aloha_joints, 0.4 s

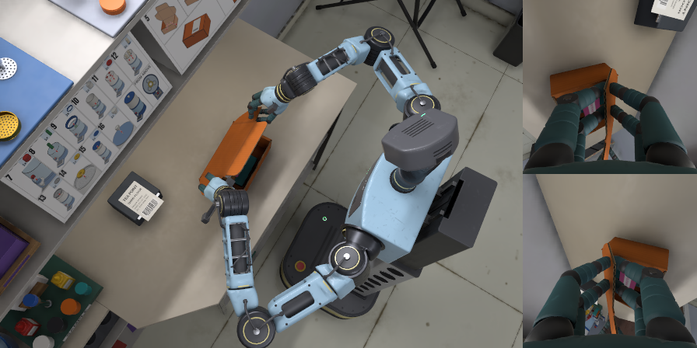R joints 73 46 -67 118 66 -78 -117, 505 -81 150, 46 30 -84, -87 -2 -49, 0, tips 18 -4 130, 19 8 131, -19 7 130, -19 -6 129. L joints 69 66 -62 123 74 -72 -127, 500 187 149, 47 -28 -84, 87 3 49, 0, tips 18 5 129, 19 -8 131, -19 -6 130, -19 6 130. Torso joints 678. Base. Camera 225 529 1491, 12 -31 -94, -88 -48 5
[1.209, 1.149, -1.082, 2.152, 1.286, -1.253, -2.209, 0.00, 0.018, 0.005, 0.129, 0.019, -0.008, 0.131, -0.019, -0.006, 0.130, -0.019, 0.006, 0.130, 1.278, 0.798, -1.161, 2.066, 1.145, -1.361, -2.036, 0.00, 0.018, -0.004, 0.130, 0.019, 0.008, 0.131, -0.019, 0.007, 0.130, -0.019, -0.006, 0.129, 0.678, 0.000, 0.000, 0.000]

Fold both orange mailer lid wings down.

[0.995, 1.343, -1.169, 2.418, 0.809, -0.960, -1.995, 0.00, 0.018, -0.012, 0.120, 0.019, 0.021, 0.113, -0.019, 0.021, 0.112, -0.019, -0.018, 0.115, 1.102, 0.931, -1.277, 2.335, 0.670, -1.205, -1.855, 0.00, 0.019, 0.013, 0.119, 0.019, -0.020, 0.112, -0.019, -0.022, 0.110, -0.019, 0.018, 0.116, 0.677, 0.000, 0.000, 0.000]
